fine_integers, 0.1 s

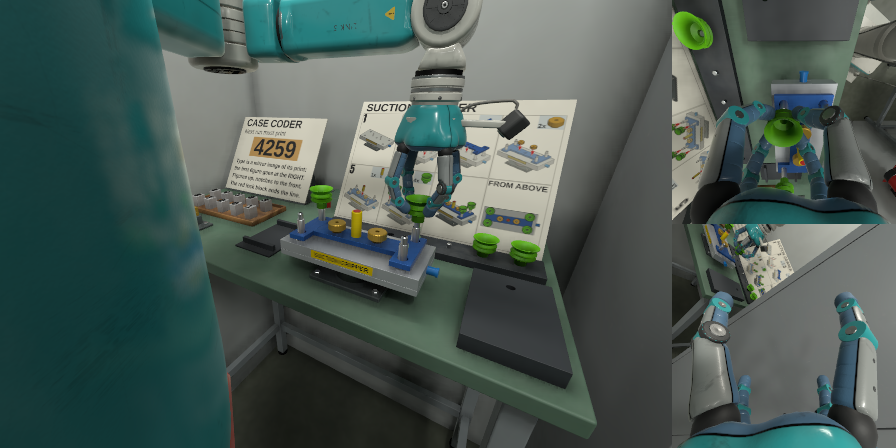R 420 -253 300, 39 91 -17, 91 -36 20, 126, tips 0 -73 123, 72 0 123, 0 72 123, -72 0 123. L 408 324 130, -1 0 -100, -29 -96 0, 31, tips 0 21 123, 22 0 122, 0 -24 123, -23 0 123. Base. Head 59 23. Camera 124 79 253, 47 79 -40, 86 -52 0
41971,-25256,29991,-15717,-12837,-15254,12610,0,-7257,12321,7238,0,12328,0,7237,12328,-7238,0,12328,40848,32352,12977,31065,-4542,-131,3110,0,2088,12283,2196,0,12230,0,-2362,12306,-2257,0,12284,0,0,0,10295,4091

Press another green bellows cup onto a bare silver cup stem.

41973,-25249,29994,-15711,-12841,-15262,12610,0,-7253,12323,7235,0,12329,0,7235,12329,-7235,0,12329,40880,32360,12450,31067,-4549,-119,1564,0,958,11778,699,-100,11537,-100,-363,11406,-455,-100,11484,2,3,3,10290,4092
